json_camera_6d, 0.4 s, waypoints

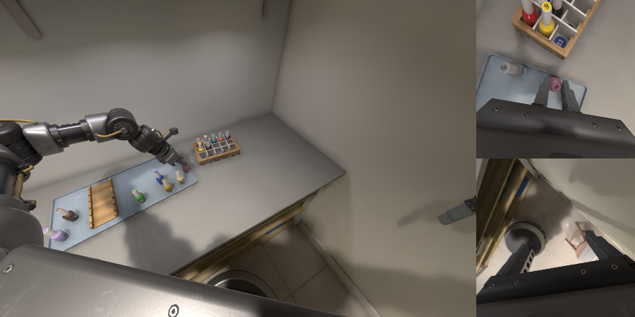R 565 155 379, 0 67 74, 98 13 -12, 110. L -250 14 720, 33 39 86, 66 55 -50, 22. Base. Head 10 48. Camera 614, 0 -67 -74
{"right": {"position": [0.565, 0.155, 0.379], "rotation": [0.175, -0.729, 0.662, 0.984, 0.129, -0.119], "gripper": 0.110}, "left": {"position": [-0.250, 0.014, 0.720], "rotation": [0.675, -0.734, 0.079, 0.662, 0.555, -0.504], "gripper": 0.022}, "base": [0.000, 0.000, 0.000], "head": [0.175, 0.833]}

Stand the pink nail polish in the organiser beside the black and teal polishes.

{"right": {"position": [0.565, 0.155, 0.379], "rotation": [0.176, -0.729, 0.662, 0.984, 0.129, -0.119], "gripper": 0.110}, "left": {"position": [-0.250, 0.011, 0.716], "rotation": [0.674, -0.735, 0.078, 0.663, 0.554, -0.504], "gripper": 0.000}, "base": [0.000, 0.000, 0.000], "head": [0.174, 0.833]}
